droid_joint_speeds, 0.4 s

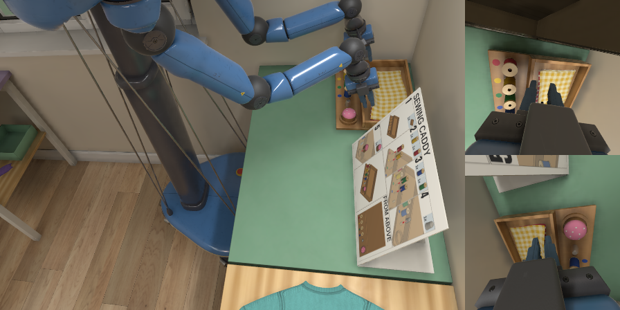R joints -32 30 68 -10 -81 121, 609 64 94, 33 0 -94, -94 -1 -33, 13. L joints 9 17 87 3 -85 81, 609 289 93, 33 -1 -94, 94 0 33, 25. Torso joints 693. Base. Camera 431 -854 1026, -21 58 -79, 98 15 -15

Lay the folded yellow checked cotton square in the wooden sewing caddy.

[-0.25, -0.47, 0.99, -0.11, -0.50, 0.12, 0.36, 0.10, -0.51, 0.94, 0.04, -0.37, -0.06, 0.37, 0.000, 0.000, 0.000, 0.000]
